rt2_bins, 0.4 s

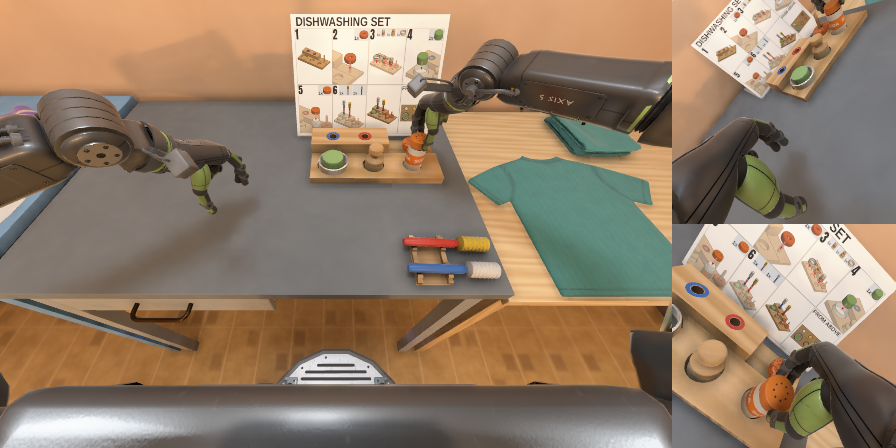R 616 -210 942, 0 0 -100, 99 11 0, 38, tips 14 18 124, 24 72 125, 6 70 125, -10 43 56, -22 42 51. L 425 214 954, 0 -1 -100, -90 43 0, 70, tips 15 -4 125, 23 -90 126, 6 -89 126, -10 -41 65, -22 -39 59. Base. Head 0 54. Camera 94 1 1312, 58 0 -81, 0 -100 0

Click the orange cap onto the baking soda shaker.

0 128 127 134 128 128 128 195 128 128 128 128 128 128 128 128 128 128 128 128 128 128 128 128 128 128 128 128 128 69 128 128 128 128 128 128 128 128 128 128 128 128 128 128 128 128 128 128 128 128
